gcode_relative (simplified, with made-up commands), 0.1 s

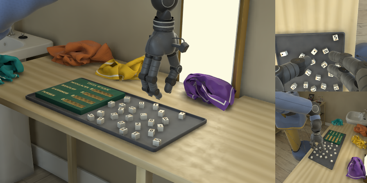R 456 -663 156, 0 0 -100, -87 49 0, 34, tips 0 -32 177, 15 25 178, -15 25 178. Base. Camera -769 -947 629, 90 26 -36, 29 -96 2

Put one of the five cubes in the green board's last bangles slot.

G91 G1 X-4.4 Y-0.3 Z-8.0 A-0.2 B0.0 C-0.7 S26.0
M100 (thumb) 0.0 0.5 -2.0
M100 (index) 0.0 -3.4 -1.5
M100 (middle) 0.0 -3.4 -1.5
